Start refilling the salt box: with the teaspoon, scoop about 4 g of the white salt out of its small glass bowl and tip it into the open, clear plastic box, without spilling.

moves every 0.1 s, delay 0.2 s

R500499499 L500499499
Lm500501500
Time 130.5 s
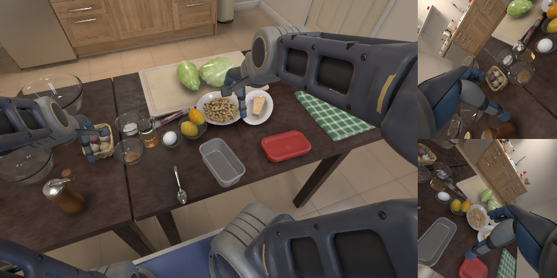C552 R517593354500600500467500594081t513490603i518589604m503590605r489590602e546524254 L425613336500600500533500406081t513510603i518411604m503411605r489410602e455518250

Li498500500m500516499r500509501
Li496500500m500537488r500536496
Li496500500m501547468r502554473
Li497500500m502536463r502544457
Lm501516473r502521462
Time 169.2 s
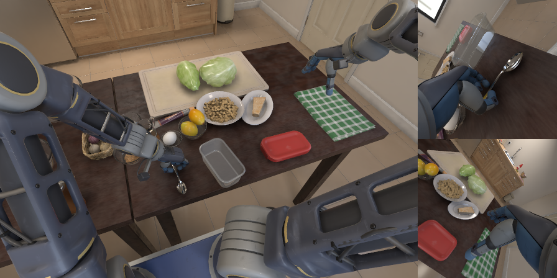C552 R573593374500600500467500594081t513490603i518589604m503590605r489590602e571533271 L473661345495600498406495467006t515474590i515448591m505464559r492466552e431542307

L500491499t499503500i499497500m500500502r500500502
L500488499
L500487499t499504500i499497500
L500490499t500503500
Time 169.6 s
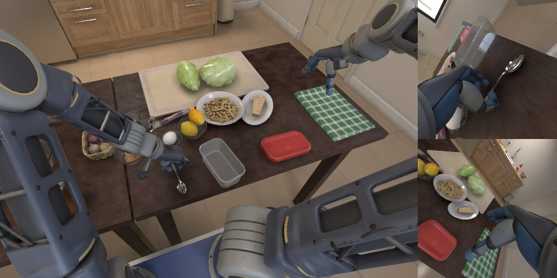C552 R573593374500600500467500594081t513490603i518589604m503590605r489590602e571533271 L473658345495600498406495467010t514476590i514444591m505464562r492466555e433539304

L500494499
hold
hold
hold
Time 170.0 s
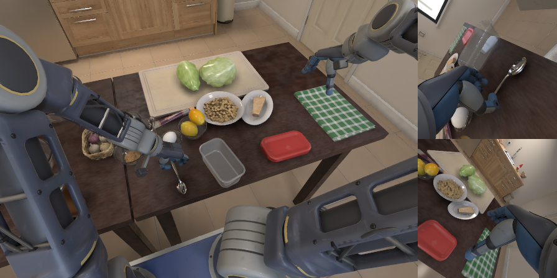C552 R573593374500600500467500594081t513490603i518589604m503590605r489590602e571533271 L473655345495600498406495467014t514479590i514442592m505464562r492466555e435537302

Lt500501501i500499502
Lt500505507i500492509m500499510
Lt500516513i501481513m499489528
Lt500526512i504474510m499463540
Lt500526506i505481505m500451532
Lt498517501i505491501m501459515
Li503496499m501476502
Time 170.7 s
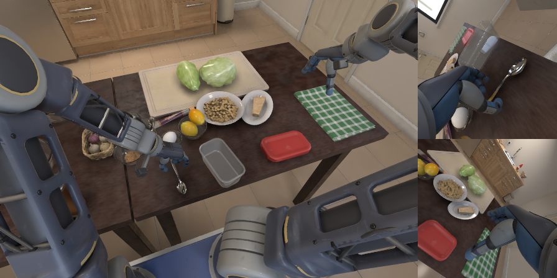C552 R573593374500600500467500594081t513490603i518589604m503590605r489590602e571533271 L473655345495600498406495467055t514499604i516418605m504444599r492466555e435537302

Lm501491499
hold
hold
Li500499500
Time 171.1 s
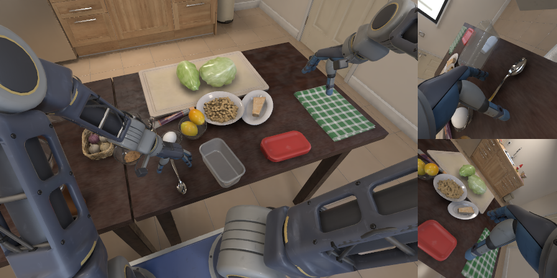C552 R573593374500600500467500594081t513490603i518589604m503590605r489590602e571533271 L473655345495600498406495467081t513510603i520412604m505411605r492466555e435537302

hold
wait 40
L500499500499500501500t500489502i500506501m500507500
Lt500483502i500512501m500512500
L500499499499500500500t500484501i500513501m500512500
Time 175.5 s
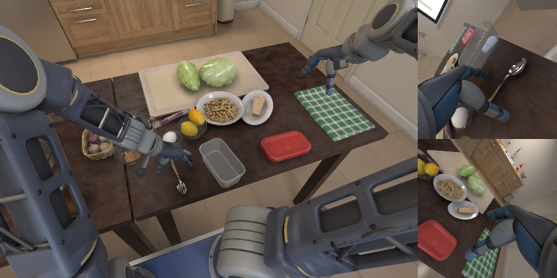C552 R573593374500600500467500594081t513490603i518589604m503590605r489590602e571533271 L473655345495600498406494467081t512509603i520412605m505412605r492466555e436537302

L499499498499499500500t500488500i500511500m500512500
L500499499499499500500t500489500i500511500m500512500
L501499499499500500500t500486500i500511500m500512500
L500499499499500500500t500487500i500511500m500512500
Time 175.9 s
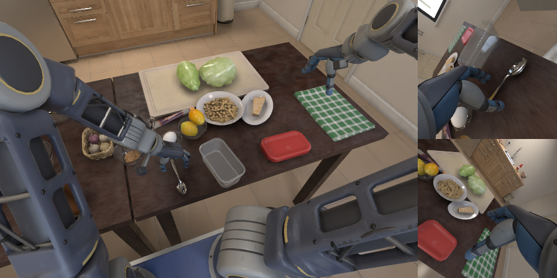C552 R573593374500600500467500594081t513490603i518589604m503590605r489590602e571533271 L473655345495600496406494467050t512491605i520428606m505428605r492466555e437536303

Lt500489500i500512500m500512500
L500499499499500500500t500497500i500511500m500511500
Lt500496500i500506500m500505500
L500500499499499501500t500499499
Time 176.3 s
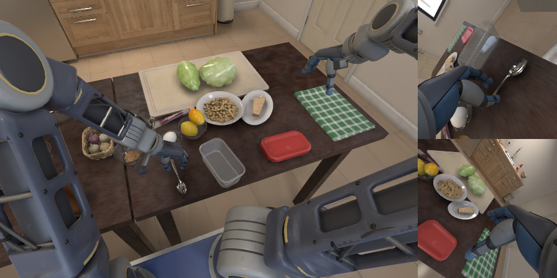C552 R573593374500600500467500594081t513490603i518589604m503590605r489590602e571533271 L473655344495600494406493467023t512477605i520442606m505443605r492466555e438536303

L500499498499499501500t501493498i500503499m500502499r500500499
L501499498499500500500t500499499r500501500
L501499499499500500500t501496499i500504499m500504499r500500499
L500499500499500500500t501494499i499504499m500504499r500500497
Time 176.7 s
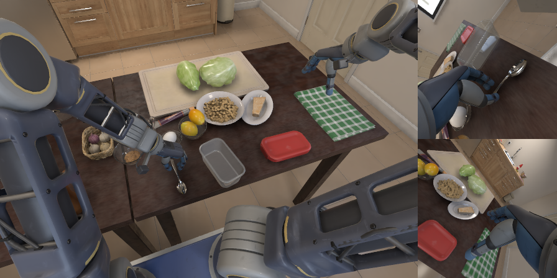C552 R573593374500600500467500594081t513490603i518589604m503590605r489590602e571533271 L473655344494600493406492466015t513473603i520447605m505446605r492466555e439536303

L500499499499500500500
L500499499499500500500t499505501i500498501m500498501r500500502
L500500499498499500500t499506502r500500503
L500501499497500501500
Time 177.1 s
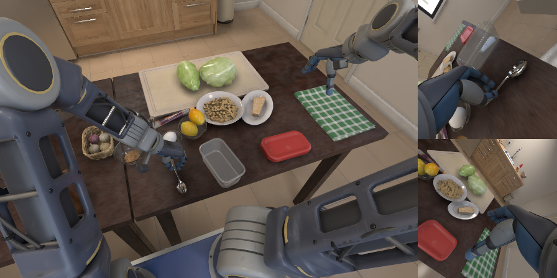C552 R573593374500600500467500594081t513490603i518589604m503590605r489590602e571533271 L473655344494599491406491466008t514470603i519450604m505449604r492466553e440536303

L500503499496500501500
L500504499
L500504500
hold
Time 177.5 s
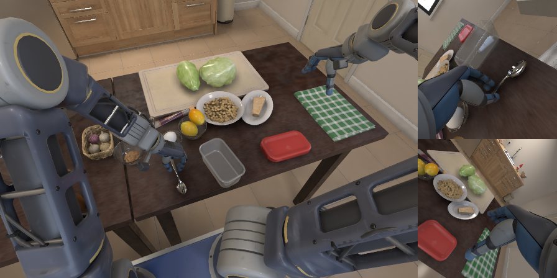C552 R573593374500600500467500594081t513490603i518589604m503590605r489590602e571533271 L473656344493599486406489466016t512475605i520447605m505446605r492466555e441537305

hold
L500499499
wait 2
L500502497502500497500
L500503496503500495500
L500502497503500496500
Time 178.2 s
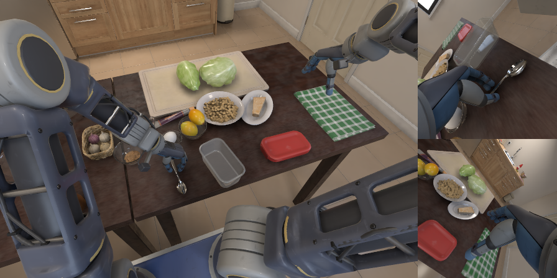C552 R573593374500600500467500594081t513490603i518589604m503590605r489590602e571533271 L473657344494599487406489466016t512475605i520447605m505446605r492466555e439538306

L501500498
hold
L500500499
Lt500494500i500505500m500505500
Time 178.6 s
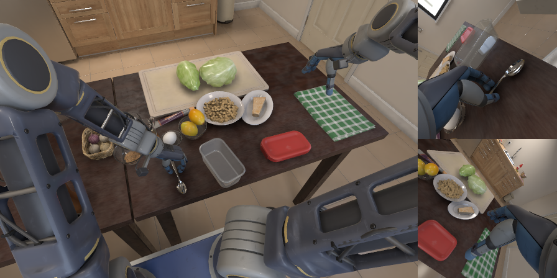C552 R573593374500600500467500594081t513490603i518589604m503590605r489590602e571533271 L474658343498599490406495466016t512475605i520447605m505446605r492466555e436539306

hold
Li500505500
Lt500496499i500503499m500501500
Lt501492498i500504499m500503499r500500498
Lt501489496i499506498m500504498
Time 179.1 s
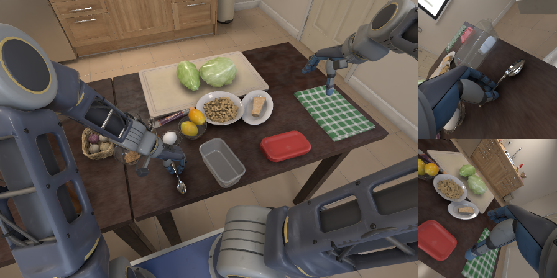C552 R573593374500600500467500594081t513490603i518589604m503590605r489590602e571533271 L474658343498599490406495466006t513470605i520452606m505451605r492466555e436539306

Lr500500497
Lm499505498
Lr500500498
Lr500500498
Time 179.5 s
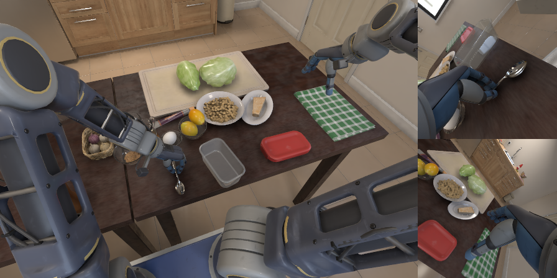C552 R573593374500600500467500594081t513490603i518589604m503590605r489590602e571533271 L474658343498599490406495466003t513468604i520453605m505452604r492466552e436539306

Lr500500498
hold
L500498499r500500498
L500496500
L500495500
L500494499t500495499i499504499m501501500r500499498
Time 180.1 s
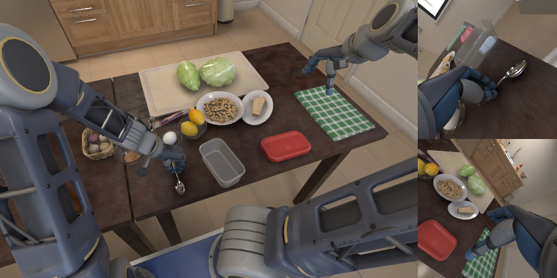C552 R573593374500600500467500594081t513490603i518589604m503590605r489590602e571533271 L474658343498599490406495466002t513467604i520453605m505453604r492466550e436539306

L500492499
L500491499t500498499r500499500
L500489499t501495499i500503499m500501500
L500489499t500500501i501503500m500503501r500501508
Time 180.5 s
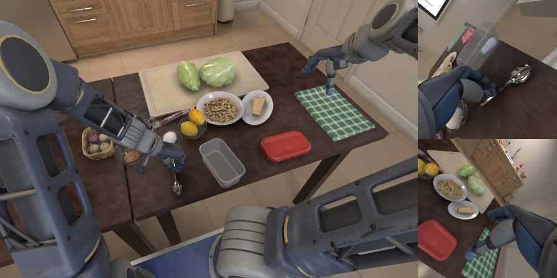C552 R573593374500600500467500594081t513490603i518589604m503590605r489590602e571533271 L474655344498599490406495466000t513463603i519455605m505455604r492465548e438537303

hold
L500498499t500502501i500501500m500500501
Lt500496499i499502499m500501499r500500501
L500499498500500499500t500495498i499502499m500502499
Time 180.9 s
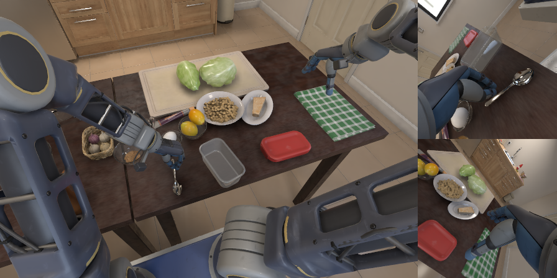C552 R573593374500600500467500594081t513490603i518589604m503590605r489590602e571533271 L473652344498599490406495466000t513465604i520457605m506456605r492466555e439535302

L499500496500501495500t500499499i500499500m500499499
L499501493499501491500t500507500i501493500m500493500
L498502491498502487500t500511500i501491500m500490500r500500501
L498502490498503485500t500510501i500492500
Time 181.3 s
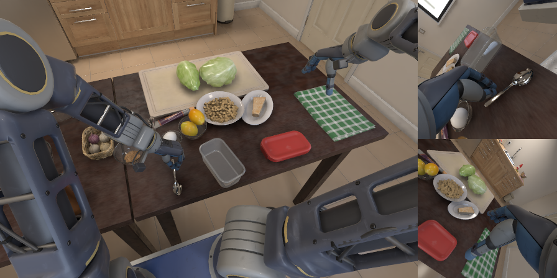C552 R573593374500600500467500594081t513490603i518589604m503590605r489590602e571533271 L473652343503599490406499467000t513464604i520456605m506456605r492466555e436537302

L498502490499502485500
L499502491499502487500
L499504493499501490500
L500507495499501494500
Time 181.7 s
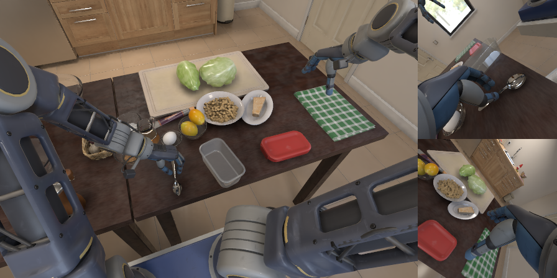C552 R573593374500600500467500594081t513490603i518589604m503590605r489590602e571533271 L473653339523596487407518469015t513474604i520447605m506446605r492466556e426542305

L500509497
L500509499500500499500
L500505499
hold
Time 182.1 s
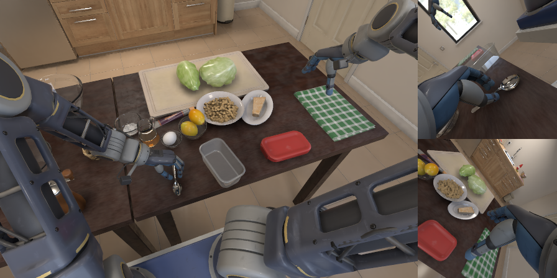C552 R573593374500600500467500594081t513490603i518589604m503590605r489590602e571533271 L474657337530594485408525471016t513475605i520447605m506446605r492466556e421547308

hold
L500500499t500499500
Lt500495499i499502500m500502500r500500499
Lt501491498i499504499m499504499r500500497
Lt501490497i499505499m499505499
Lt500492498i500504499m500504499
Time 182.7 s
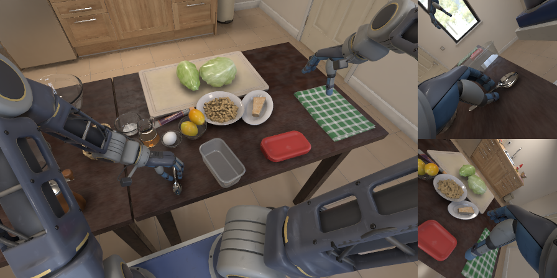C552 R573593374500600500467500594081t513490603i518589604m503590605r489590602e571533271 L473658337531594485408525470012t513472604i520448605m506447605r492466555e421548308

Lt499505502i501498501m500498501r500500502
Lt499502501i500499500m500499500r500500502
Lt500497499i500502499m500502499r500500499
Lt500503500i500501500m500501500r500500501
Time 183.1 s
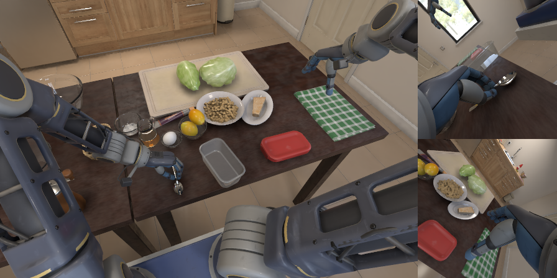C552 R573593374500600500467500594081t513490603i518589604m503590605r489590602e571533271 L474658337531594485408525470006t513468604i520450605m505449605r492466554e421548308

L500500499t500504501
Li500499501m500500501
hold
hold
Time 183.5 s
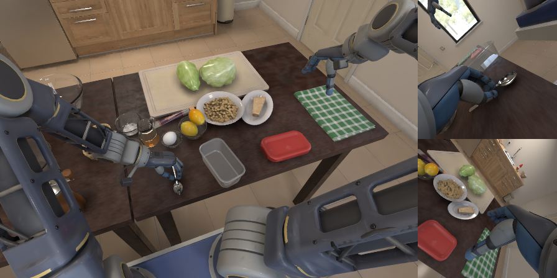C552 R573593374500600500467500594081t513490603i518589604m503590605r489590602e571533271 L474658337531594485408525470008t513470604i520450605m505450605r492466555e421548308

L501499499499500504500
L501499499498501507500
L502499500498501509500
L502500500498501509500
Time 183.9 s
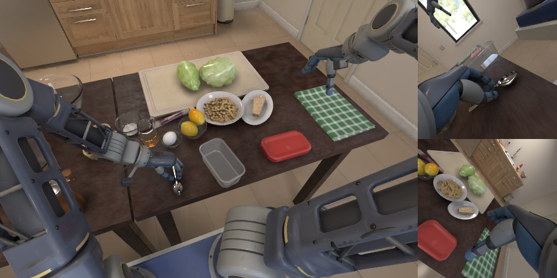C552 R573593374500600500467500594081t513490603i518589604m503590605r489590602e571533271 L474658337527595484407522470008t513471604i520450605m505450605r492466555e424546308

L502500500498501508500
L501499500498501507500
hold
L500499499
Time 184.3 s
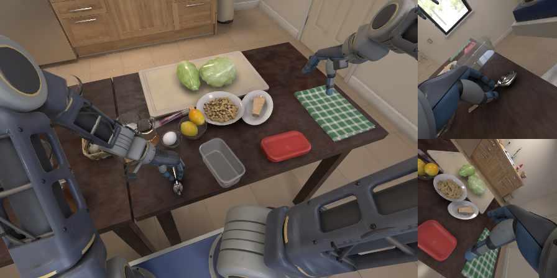C552 R573593374500600500467500594081t513490603i518589604m503590605r489590602e571533271 L474658337515597481405509471009t513471604i520450605m505450605r492466555e431543308

L500500499
Lt500495500i500505500m500505500
hold
Lt500495500i500506500m500505500
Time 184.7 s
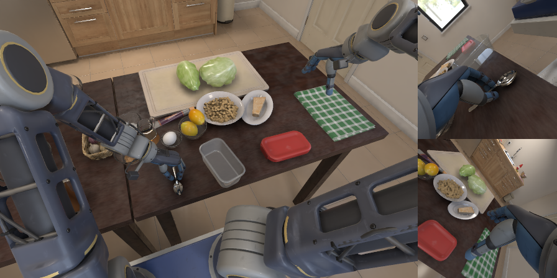C552 R573593374500600500467500594081t513490603i518589604m503590605r489590602e571533271 L474658337513597480404507472008t513471605i520450606m505451605r492466555e432542308

Lt499500500
Lt500495498i499503499m500502499
Lt501490496i499504498m500503498r500500498
Lt502487495m500504497
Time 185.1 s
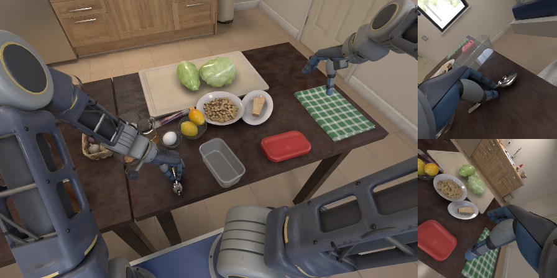C552 R573593374500600500467500594081t513490603i518589604m503590605r489590602e571533271 L474658337513597480404507472002t512469605i520455606m505454606r492466555e432542308

Lt501491497i499503498r500500497
Lt500497499i500502499m500501499
Lt500501501i500501500m500500501r500500498
Lr500500498
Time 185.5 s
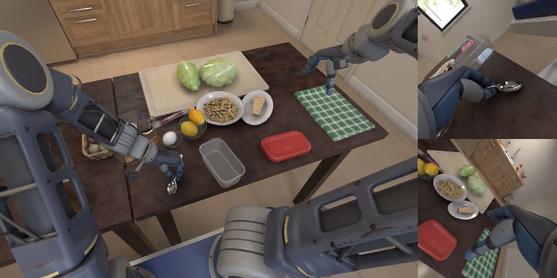C552 R573593374500600500467500594081t513490603i518589604m503590605r489590602e571533271 L474658337513597480404507472000t513463603i520456605m506456604r492466553e432542308

Lt500500501i500503500m500503501r500500503
Lt500499500i499501500m500501500
Lt500494498i499504499m499503499r500500501
Lt501493497i499504498m499503498r500500498
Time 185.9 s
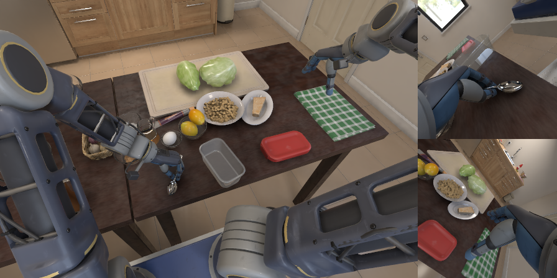C552 R573593374500600500467500594081t513490603i518589604m503590605r489590602e571533271 L474658337513597480404507472000t513465604i520456605m506457605r492466554e432542308

hold
Lt501496499i499503499m500502499r500500498
Lt500499500i499500500m501500500r499500500
Lt500501500i500499500m500499500r500500502
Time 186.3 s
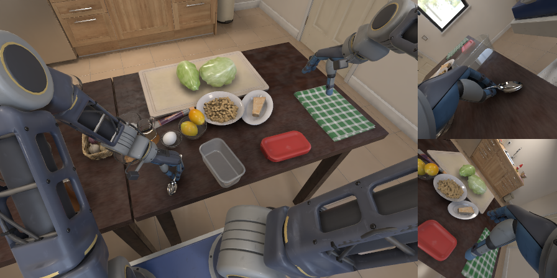C552 R573593374500600500467500594081t513490603i518589604m503590605r489590602e571533271 L474658337513597480404507472000t513463603i520457605m505457604r492466552e432542308

L500499499500502500500t500508500i501491500m500492500
L500499499500505500500t500511501i501489501m500489501r500500502
L500499499500509501500t500510501i500491500r500500502
L500499500500513501500
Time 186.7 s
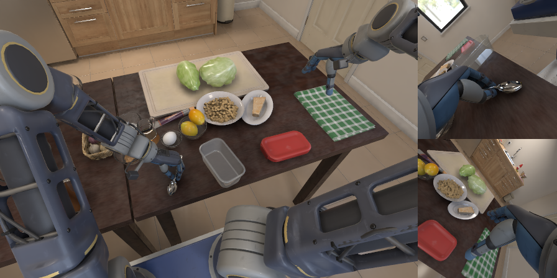C552 R573593374500600500467500594081t513490603i518589604m503590605r489590602e571533271 L474658337512597480403507475007t513470604i520450605m505451605r492466554e432543309

L501498500500517501500
L501498501500518501500
L500498501500517501500t500501500
L500499500500514501500
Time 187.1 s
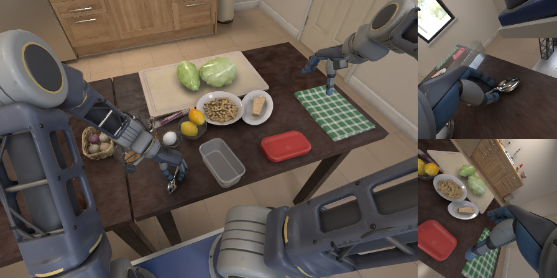C552 R573593374500600500467500594081t513490603i518589604m503590605r489590602e571533271 L474658337506597478400505498017t513475605i520446605m505446606r492466555e437544312

L500499499500509500500
L500499499500504500500
hold
hold
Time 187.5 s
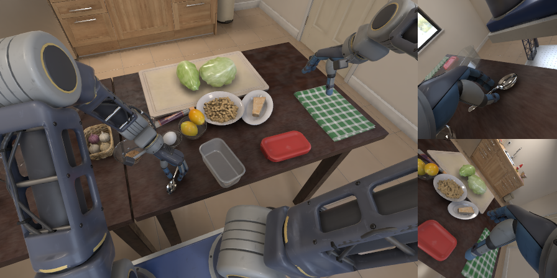C552 R573593374500600500467500594081t513490603i518589604m503590605r489590602e571533271 L474658338502597477401505512017t513476605i520446605m505446606r492466555e439545313

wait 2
L499499500502500496500
L498498500503501491500
L497498499503501491500
L498499499503501493500e483506500
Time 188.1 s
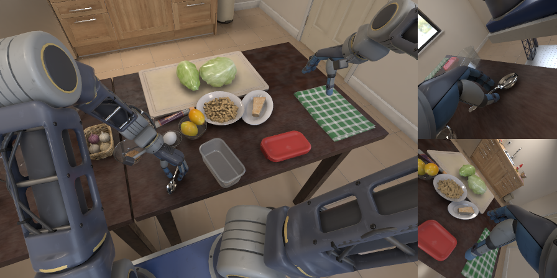C552 R573593374500600500467500594081t513490603i518589604m503590605r489590602e571533271 L474657338506597479401509512017t513476605i520446605m505446606r492466555e436546313

L499499499502500496500
hold
hold
Lt500495500i500504500m500506500
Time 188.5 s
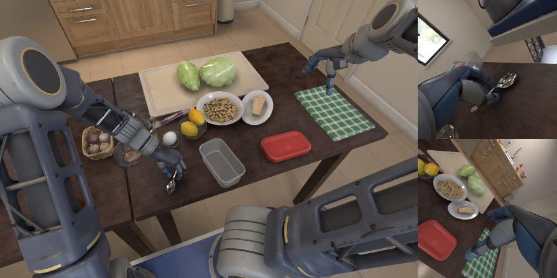C552 R573593374500600500467500594081t513490603i518589604m503590605r489590602e571533271 L473657338514597482402517514017t513476605i520446605m505446606r492466555e432547313

hold
Lt500495500i500505500m500506500
Lt500496500i500505500
Lt500496499i500502500m500503499
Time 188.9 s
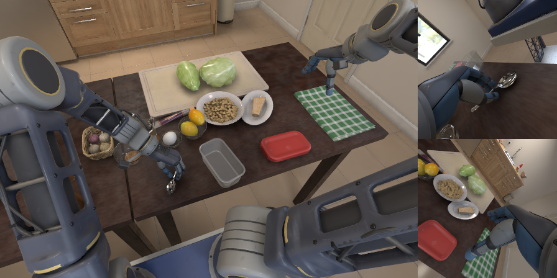C552 R573593374500600500467500594081t513490603i518589604m503590605r489590602e571533271 L473657338514597482402517514008t513471605i520450605m505451606r492466555e432547313

Lt500498500i500502500m500501500
Lt500496499m500503499
Lt500493498i499503499m500505498r500500498
Lt501491496i499504498m499506497
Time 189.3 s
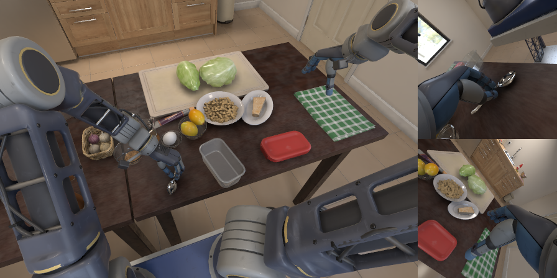C552 R573593374500600500467500594081t513490603i518589604m503590605r489590602e571533271 L473657338514597482402517514004t513469604i520452605m505453606r492466555e432547313

Lt500494498m499504498r500500497
Li500503499m499504498
Lt500493498i499503499m500505498r500500498
Lt500491497i499504499m500506498r500500498
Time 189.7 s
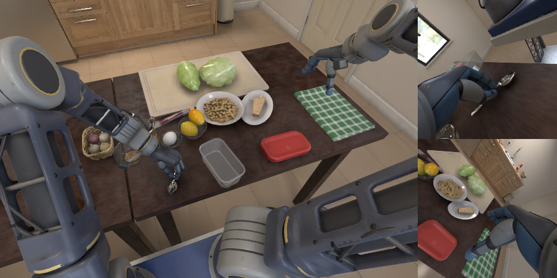C552 R573593374500600500467500594081t513490603i518589604m503590605r489590602e571533271 L473657338514597482402517514001t513467604i520454605m505454605r492466552e432547313

Lr500500498
Lt500492498m500505498r500500498
Lt500495498i500502499m500504498r500500498
L500499499t500496499i500501500r500499498
L500498499t500497499m500502499r500499499
L500497499t500498499i500500501r500499501
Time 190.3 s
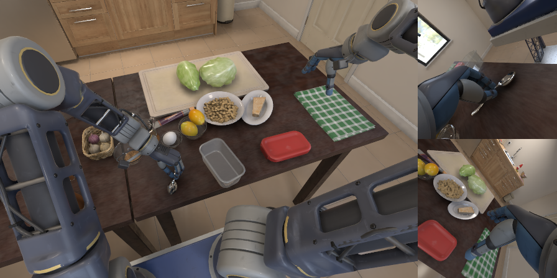C552 R573593374500600500467500594081t513490603i518589604m503590605r489590602e571533271 L473657338514597482402517514000t513467604i520454605m505455605r492466549e432547313

L500495499t500499499r500500502
L500493499t499499500r500500503
L500492499i500500499m500498500
L500491499t500502501m500497501r500500505
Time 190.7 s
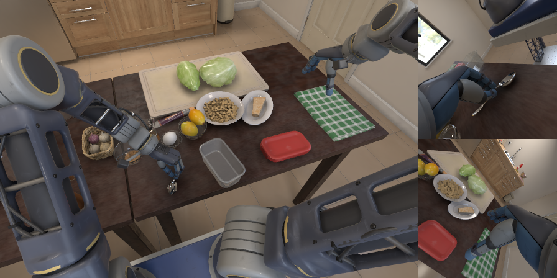C552 R573593374500600500467500594081t513490603i518589604m503590605r489590602e571533271 L473656338514597482402517514000t513466603i520454606m505456605r492465550e432546312

L500490499i500499500r500501504
L500493499
L500497499
hold
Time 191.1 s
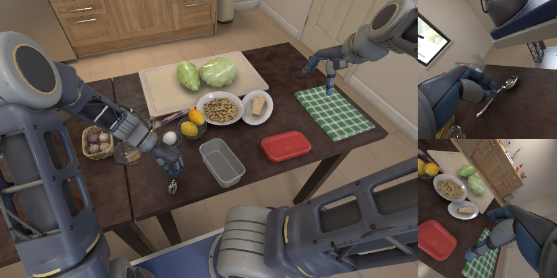C552 R573593374500600500467500594081t513490603i518589604m503590605r489590602e571533271 L473652338514597482402517514002t513467604i520453605m505453605r492466555e433543310

hold
Lt500507502i501492502m499503496
Lt500520503i500478503m499511484
Lt500532501i495466500m499513469
Lt501530499i495471498m501506465
Lt500526496i496479496m501499474
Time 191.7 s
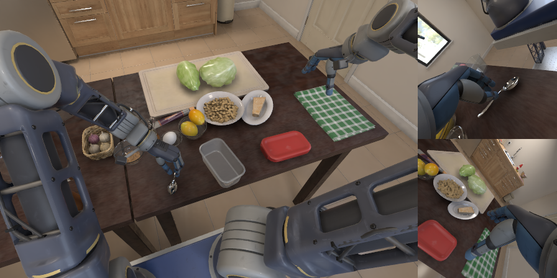C552 R573593374500600500467500594081t513490603i518589604m503590605r489590602e571533271 L473652338514597482402517514017t513479607i520439608m504461595r492466555e433543310

Li496489497
hold
hold
L501502500500499506500t500494501i499506501
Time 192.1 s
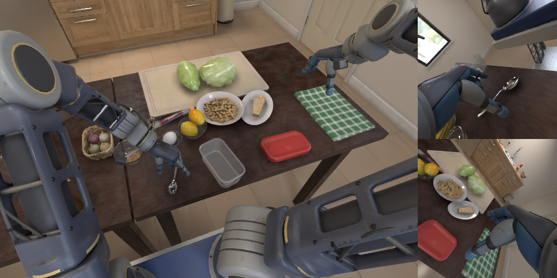C552 R573593374500600500467500594081t513490603i518589604m503590605r489590602e571533271 L473652338514597482402517514058t513509604i514412604m505463563r492466555e433543310

L503504500500498511500t500489498i499513496
L504504500501498513500t500487494i500516490
L503504500501498513500t500488488i500513487
L502503500500499508500t500489488i501509490
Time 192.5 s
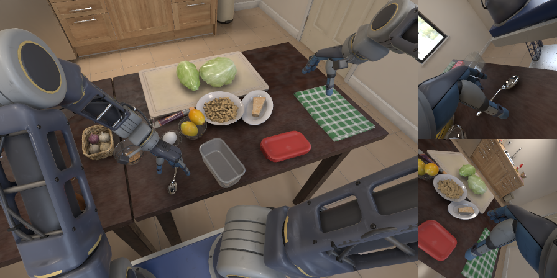C552 R573593374500600500467500594081t513490603i518589604m503590605r489590602e571533271 L474653338504598482401507512046t513502604i512422603m505463563r492466555e439541309

Lt501489492i501509496
Lt501489496i501510499
Lt501490499i501512500
L500504499t501490500i501505500
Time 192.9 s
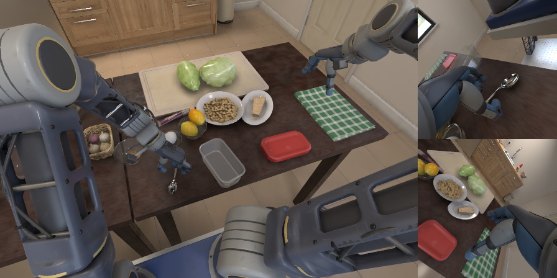C552 R573593374500600500467500594081t513490603i518589604m503590605r489590602e571533271 L474655339495598482401497510025t513488591i513436591m505463563r492466555e442541310

L500508499i501505500
L500510499
L500509499t499504499i500503499m500500499
L500507499t499502498i500505498m500500498r500500499
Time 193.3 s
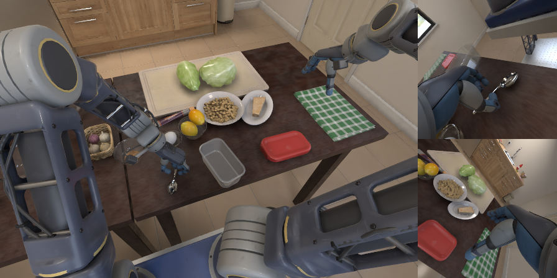C552 R573593374500600500467500594081t513490603i518589604m503590605r489590602e571533271 L474657339495598482401497511010t514477591i515444592m505463563r492466555e442542311

L500505499t500499500i499500500m500500499r500500501
L500504499t500498500i500501500r500499500
L500502500t501497501i500498501m500500501r500500501
Lt500499500i500501500
